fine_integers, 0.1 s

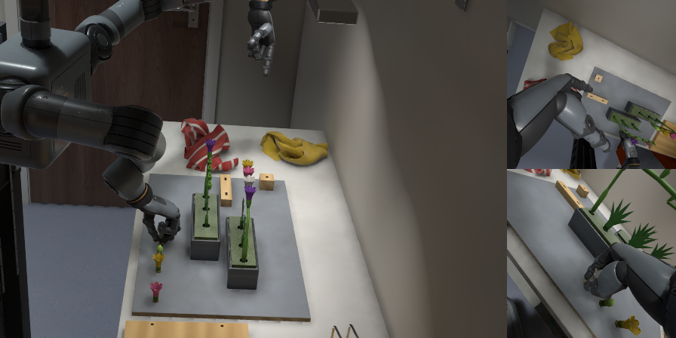R 349 14 37, 0 -1 -100, 84 55 0, 1, tips 17 37 123, 24 55 124, 6 55 125, -13 40 63. L 488 424 387, -11 -85 -52, -26 -48 84, 70, tips 17 12 122, 29 -105 124, 6 -44 75, -13 -41 66. Base. Camera 752 -1475 1092, -11 87 -48, 98 18 9
34885,1350,3743,14887,27636,-79,144,1698,3685,12281,2417,5456,12433,560,5501,12451,-1318,4018,6302,48810,42380,38748,20889,-3459,413,7038,1662,1240,12200,2894,-10491,12388,560,-4404,7490,-1316,-4066,6613,0,0,0

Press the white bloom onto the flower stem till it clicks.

34944,1403,7037,14892,27633,-87,0,1769,4550,11999,2412,5025,12278,560,4960,12240,-1316,4016,6086,48779,42377,38768,20888,-3459,413,7060,1669,1215,12225,2876,-10459,12390,560,-4408,7427,-1322,-4065,6623,-14,1,1
